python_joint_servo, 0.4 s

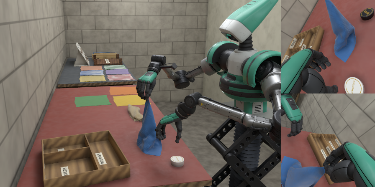R joints 50 38 -35 115 62 -73 2, 496 -58 236, 13 16 -98, 63 75 21, 0, tips 15 50 120, 20 58 126, 4 54 123, -13 51 121, -28 54 109. L joints 34 63 -36 123 66 -62 2, 438 173 123, 0 1 -100, -71 70 0, 50, tips 15 -14 124, 21 -79 125, 4 -79 125, -13 -80 122, -28 -82 109. Torso joints 278. Base. Camera 741 1238 641, -15 -95 -28, -99 16 0
right.servo_j([0.866, 0.660, -0.614, 2.012, 1.082, -1.277, 0.036])
right.gripper.move(0.000)
right.move_thumb(0.015, 0.050, 0.120)
right.move_index(0.020, 0.058, 0.126)
right.move_middle(0.004, 0.054, 0.123)
right.move_ring(-0.013, 0.051, 0.121)
right.move_little(-0.028, 0.054, 0.109)
left.servo_j([0.593, 1.094, -0.637, 2.149, 1.152, -1.087, 0.028])
left.gripper.move(0.050)
left.move_thumb(0.015, -0.014, 0.124)
left.move_index(0.021, -0.079, 0.125)
left.move_middle(0.004, -0.079, 0.125)
left.move_ring(-0.013, -0.080, 0.122)
left.move_little(-0.028, -0.082, 0.109)
torso.move(0.278)
base.move(0.000, 0.000, 0.000)

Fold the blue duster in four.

right.servo_j([0.884, 0.685, -0.524, 2.051, 1.119, -1.254, 0.066])
right.move_thumb(0.018, 0.062, 0.114)
right.move_index(0.020, 0.042, 0.119)
right.move_middle(0.004, 0.052, 0.122)
right.move_little(-0.028, 0.053, 0.109)
left.move_middle(0.004, -0.080, 0.125)
